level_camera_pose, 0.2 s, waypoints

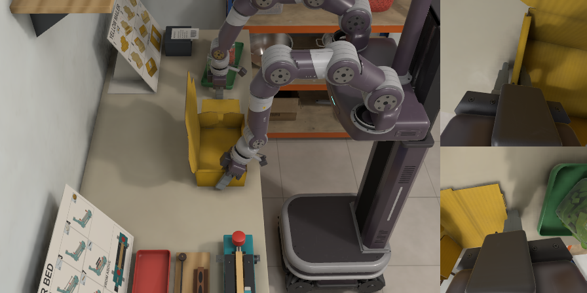R -2 1332 1512, 0 100 0, 0 0 100, 0. L 2 1321 1072, -47 88 -10, -3 10 99, 22. Base. Camera 1344, 0 73 68, 100 0 0
R499833628500600500500500600000 L500830518453588490497510599022 B500500500

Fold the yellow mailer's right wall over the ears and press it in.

R499833626499600500500500600000 L500832518451586489496511599022
